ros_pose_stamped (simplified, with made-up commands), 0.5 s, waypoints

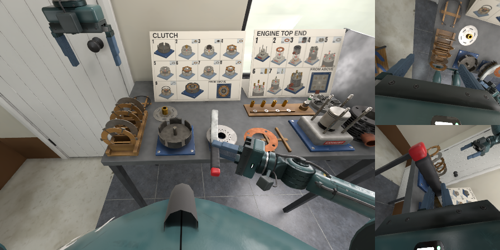R 364 -94 75, 44 90 -4, 17 -3 99, 17. L 535 243 266, 0 0 -100, 0 -100 0, 110. Base. Camera 110 -2 434, 70 -2 -72, -3 -100 0
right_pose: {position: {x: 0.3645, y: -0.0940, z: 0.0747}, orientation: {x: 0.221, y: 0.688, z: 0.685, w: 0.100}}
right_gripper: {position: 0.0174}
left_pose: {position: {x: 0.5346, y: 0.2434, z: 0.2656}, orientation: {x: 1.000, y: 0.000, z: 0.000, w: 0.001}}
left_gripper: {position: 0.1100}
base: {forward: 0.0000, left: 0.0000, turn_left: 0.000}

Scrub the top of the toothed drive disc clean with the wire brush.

right_pose: {position: {x: 0.3645, y: -0.1625, z: 0.0718}, orientation: {x: 0.236, y: 0.689, z: 0.680, w: 0.089}}
right_gripper: {position: 0.0000}
left_pose: {position: {x: 0.5348, y: 0.2431, z: 0.2656}, orientation: {x: 1.000, y: 0.000, z: 0.000, w: 0.000}}
base: {forward: -0.0002, left: -0.0002, turn_left: 0.000}
